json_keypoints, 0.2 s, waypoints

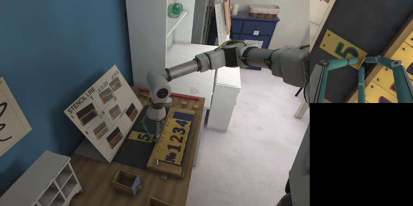R 531 -248 17, 12 2 -99, -98 -15 -12, 18, tips 0 -16 199, 13 8 200, -13 8 200. Base. Camera 257 343 716, 32 -73 -60, -92 -39 -2
{"arm": {"points": [517.2, -250.2, 135.7, 550.2, -245.3, 18.8, 512.7, -251.1, 14.2], "thumb": [0.0, -15.6, 199.5], "index": [12.9, 8.2, 199.5], "middle": [-13.5, 8.0, 199.5]}, "base": [0.0, 0.0, 0.000]}

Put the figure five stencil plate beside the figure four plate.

{"arm": {"points": [516.1, -251.0, 134.8, 542.2, -247.1, 17.1, 518.2, -250.8, 14.2], "thumb": [0.0, -7.6, 199.5], "index": [7.2, 3.8, 199.6], "middle": [-6.8, 3.7, 199.6]}, "base": [0.0, 0.4, 0.000]}
